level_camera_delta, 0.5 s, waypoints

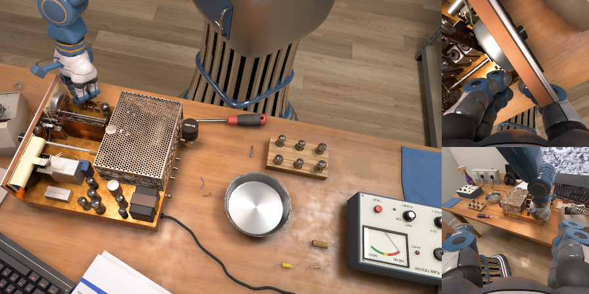R -230 474 741, 25 39 -89, -97 16 -21, 115, tips 0 -72 116, 15 70 117, -15 70 117. L -284 697 485, -10 96 -26, -74 10 66, 7, tips 0 16 116, 15 -14 117, -15 -14 117. Camera 787, 7 89 45, 100 -7 0

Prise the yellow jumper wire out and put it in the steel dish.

R500500500 L501500499499499500493t500493500i500507502m500508502
